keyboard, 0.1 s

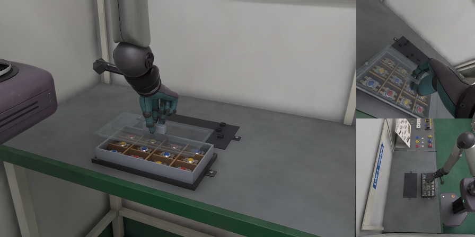R -57 400 792, 0 100 0, 39 0 92, 10, tips 15 34 124, 24 59 125, 6 58 125, -10 43 56, -22 42 51. Camera 501, 0 43 90, 100 0 0

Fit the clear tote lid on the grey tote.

> f6 s1 x10
